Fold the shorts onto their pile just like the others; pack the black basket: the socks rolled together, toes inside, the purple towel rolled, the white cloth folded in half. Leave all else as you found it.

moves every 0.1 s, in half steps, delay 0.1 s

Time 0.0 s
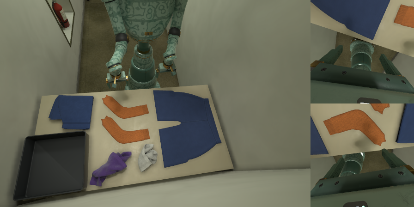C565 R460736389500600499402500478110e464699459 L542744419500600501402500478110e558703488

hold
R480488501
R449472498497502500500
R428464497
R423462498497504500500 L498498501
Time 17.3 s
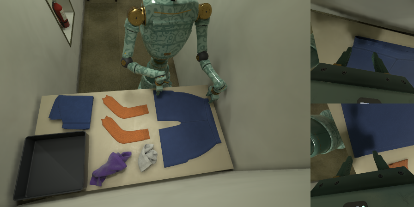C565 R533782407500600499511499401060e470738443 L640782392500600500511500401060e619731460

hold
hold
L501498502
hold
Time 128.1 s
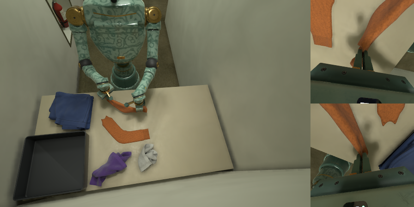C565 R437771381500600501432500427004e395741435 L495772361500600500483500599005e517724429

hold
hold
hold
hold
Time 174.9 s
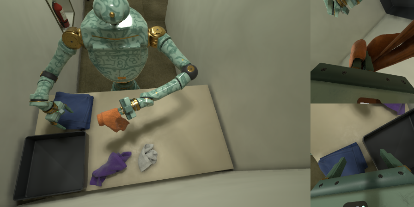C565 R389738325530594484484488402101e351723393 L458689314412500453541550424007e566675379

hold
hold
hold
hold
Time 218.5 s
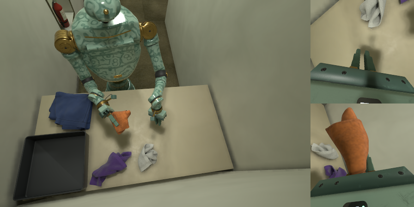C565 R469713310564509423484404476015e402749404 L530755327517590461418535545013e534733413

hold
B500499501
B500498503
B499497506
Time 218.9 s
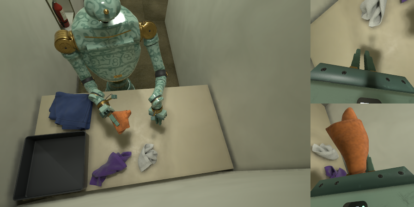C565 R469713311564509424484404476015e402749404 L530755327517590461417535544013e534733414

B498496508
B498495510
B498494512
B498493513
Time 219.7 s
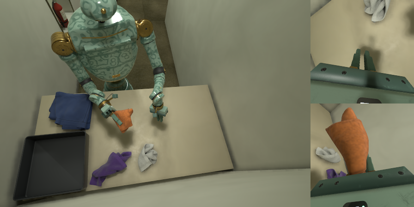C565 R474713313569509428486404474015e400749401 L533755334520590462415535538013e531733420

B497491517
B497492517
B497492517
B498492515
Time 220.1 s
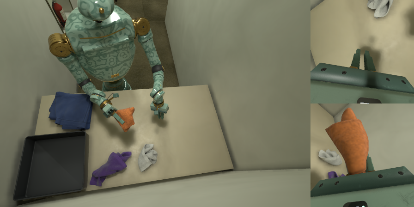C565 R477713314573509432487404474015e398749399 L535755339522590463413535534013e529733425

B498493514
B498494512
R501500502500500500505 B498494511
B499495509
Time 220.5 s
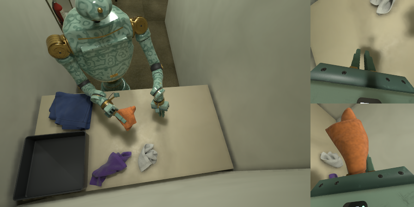C565 R479713316576509435488404473015e397749397 L536755342523590464411535530013e526733428

R498500501 B499497507
B499498504
hold
B500499501
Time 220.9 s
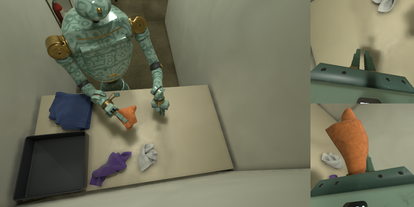C565 R480713317577509437489404473014e397749396 L537755344524590465411535529013e525733430

B500499503
B499498505
B499497507
B498495509
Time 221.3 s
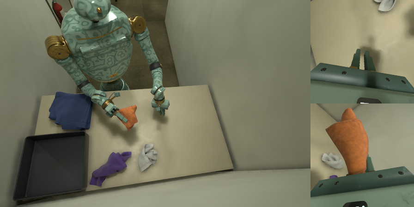C565 R481713317577509437489404473014e397749395 L537755345524590465410535528013e525733431

B498494511
B498493513
B498493514
R500498500 B497493515
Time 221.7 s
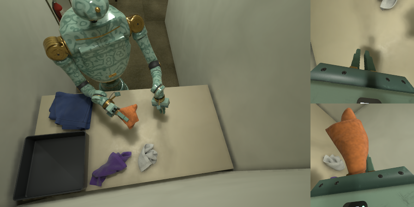C565 R482713318580509440490404473014e396749394 L538755348525590466410535525013e523733433

B497492516
B497491517
B498491518
B498492517
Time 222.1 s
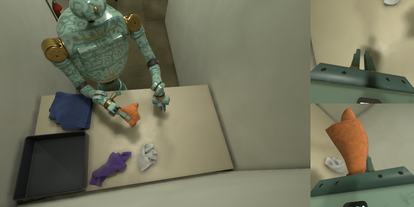C565 R485713320582509444491404472014e395749392 L539755353527590467408535520013e519733437

B497492516
B497492515
B497492515
B498493514
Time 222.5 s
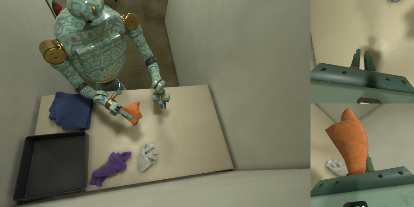C565 R488713323585509449493404472014e394749389 L540755358529590469407535515013e515733442

B498494512
B499495510
B499496508
B499497506
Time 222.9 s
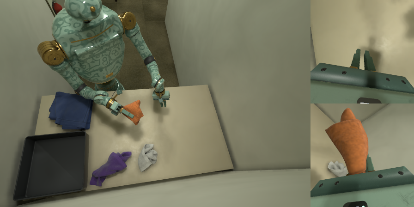C565 R489713324587509451494404471014e393749387 L540755361530590469407535512013e514733443

B499498504
B499499503
B499496508
B497491517
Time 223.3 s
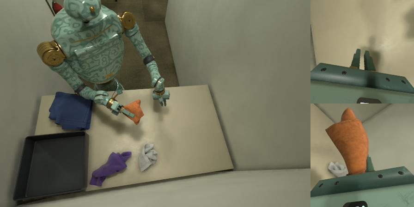C565 R490713325588509453494404471014e393749386 L541755363530590470407535511013e512733445

B497489520
B498494512
hold
hold
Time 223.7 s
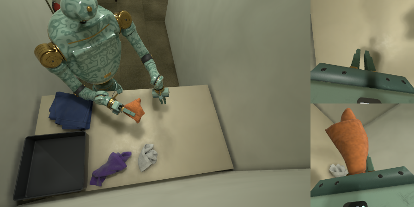C565 R491713327589509456495404471014e393749384 L540755366532590471407535507013e509733447

hold
hold
hold
hold
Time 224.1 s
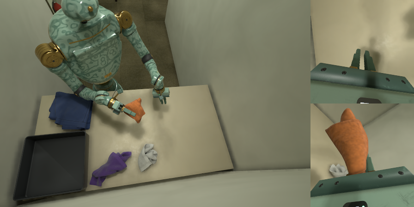C565 R492713327589509456495404471014e393749384 L541755367531590471407535507013e509733447

hold
R467502486501508504500
R435506468502514512500
R424508462501516514500
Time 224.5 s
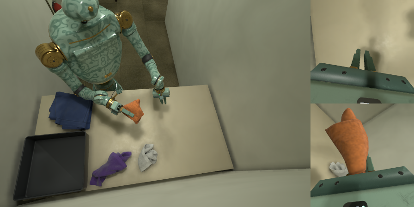C565 R487713325587511453496404471014e392749385 L541755367531590471407535507013e509733447

R426510460501518514500e479504507
R427510459503518513500e482504510
R428510461502518512500e481504502
R430514459500518513500e480504498
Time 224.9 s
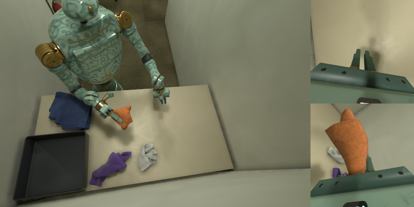C565 R470716315578521441502405470014e385751385 L541755367531590471407535507013e509733447

R429514458501518514500
R430514456501518514500
R430516456503518513500
R432516458503518513500
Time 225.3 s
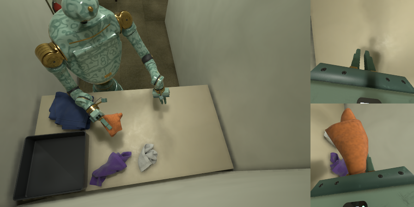C565 R456719306569528433507405468014e381751384 L541755367531590471407535507013e509733447

R433516457501518514500e488498495
R435516455501520514500
R435516455501520514500
R435518455500518513500
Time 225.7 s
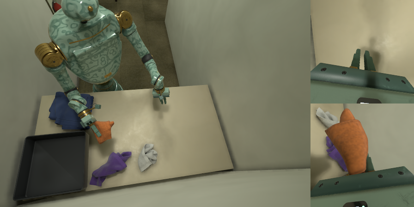C565 R442723297556535425512407465014e377751382 L541755367531590471407535507013e509733447

R435518455502518512500
R436518454503518513500e491498486
R439518454503516513500e493498485
R440520456506516511500
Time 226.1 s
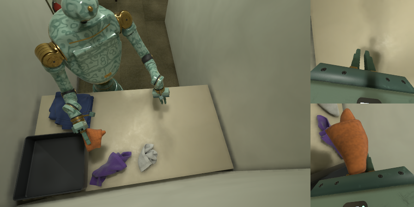C565 R428727287542541419516409462014e374750379 L541755367531590471407535507013e509733447

R440520456509514508500
R442522455512512505500
R445524455514510504500
R445526455514510504500
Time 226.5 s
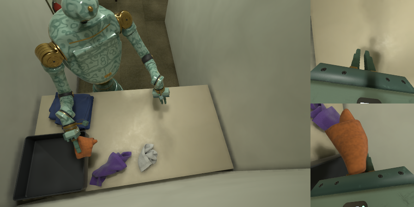C565 R416732277532549419517413454014e371749374 L541755367531590471407535507013e509733447

R446526454514512504500e497490468
R448528452517512504500e502488467
R449530451515510506500e496486464
R449532451514510504500
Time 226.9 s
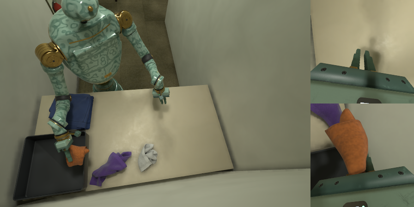C565 R404738266524559423515419443014e369746366 L541755367531590471407535507013e509733447

R449532451514512504500
R451532450514512504500
R451534450514512504505
R452534449514510504500
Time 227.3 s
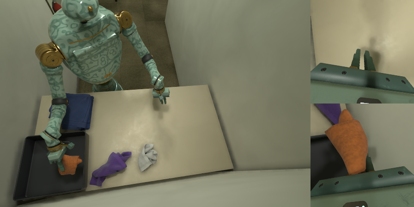C565 R394746255516567428513426434014e367742358 L541755367531590471407535507013e509733447

R454534447514510504500
R454536447514512504500
R458534452514512504500
R473522470
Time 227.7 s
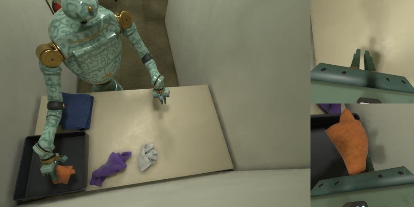C565 R384754243509575435509434426014e366736348 L541755367531590471407535507013e509733447

hold
R500498500
hold
hold
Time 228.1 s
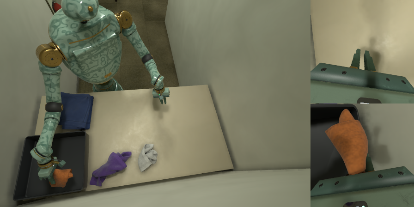C565 R382755241507576436509435424014e366734345 L541755367531590471407535507013e509733447

hold
hold
hold
hold
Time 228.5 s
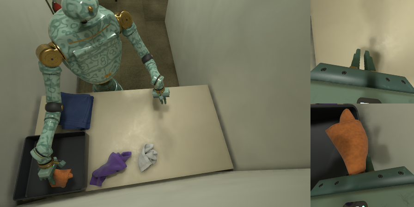C565 R382755240507576436509435424014e366733345 L541755367531590471407535507013e509733447

hold
hold
hold
hold
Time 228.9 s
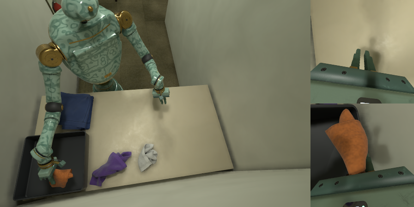C565 R382756240507576436509435424014e366733345 L541755367531590471407535507013e509733447

hold
hold
hold
hold
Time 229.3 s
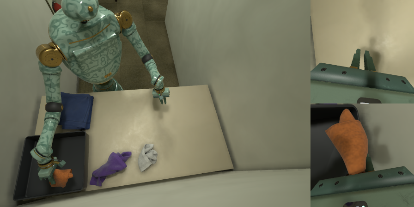C565 R382756240507576436509435424014e366734345 L541755367531590471407535507013e509733447

hold
hold
hold
hold
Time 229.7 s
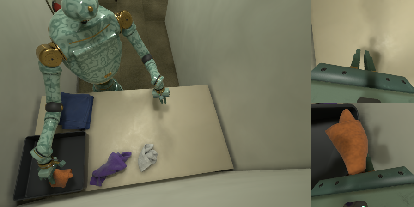C565 R382756241507576436509435424014e366734345 L541755367531590471407535507013e509733447

hold
hold
hold
hold
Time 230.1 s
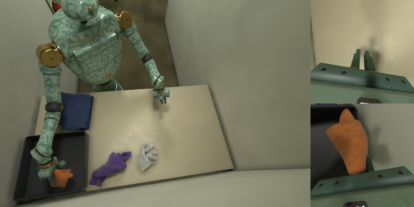C565 R382756240507576436509435424014e366733345 L541755367531590471407535507013e509733447

hold
hold
hold
R500502503e508502501
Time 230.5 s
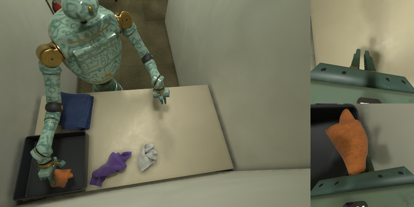C565 R382756240507576436509435424014e366733345 L541755367531590471407535507013e509733447

R498512507504500499500
R499524511506500501500
R497530513507500502500
R497532513508502501500
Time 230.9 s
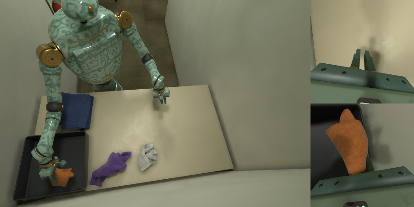C565 R382759242507578438509438422014e367734346 L541755367531590471407535507013e509733447

R499532511508502501500
R499532508508500501500
R499532508507500499500
R498530507506500501500
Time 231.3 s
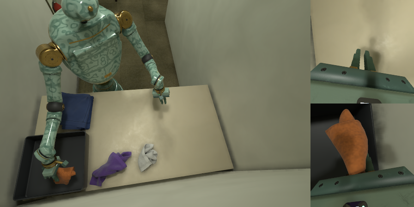C565 R381766244506582443509442419014e367735346 L541755367531590471407535507013e509733447

R498530507507500502500
R500530503508500501500
R500532503507500499500
R500532503506500501500
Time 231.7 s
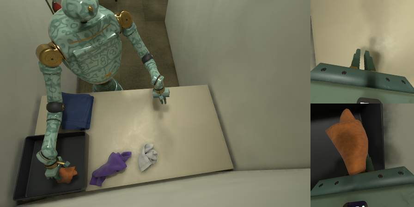C565 R381773245506585447509447416014e367734346 L541755367531590471407535507013e509733448

R498532501506500501500
R498530501506500501500
R500530500506500501500
R500528497507500502500
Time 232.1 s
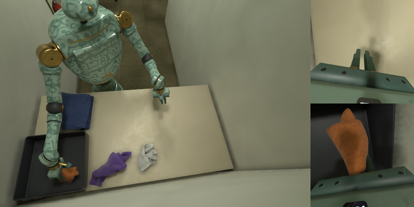C565 R381782245506587451510451414014e368733344 L541755367531590471407535507013e509733447

R501526492506500501500
R501524486506500501500
R502522480506500501500
R502520477
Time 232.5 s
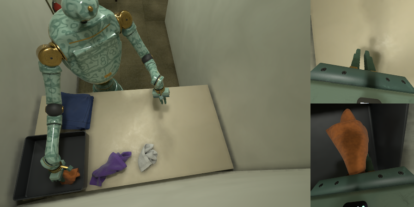C565 R381787242505589454510454412014e369730340 L541755367531590471407535507013e509733447

R501518476503502500500
R501516476504500499500
R501508486503500500500
hold
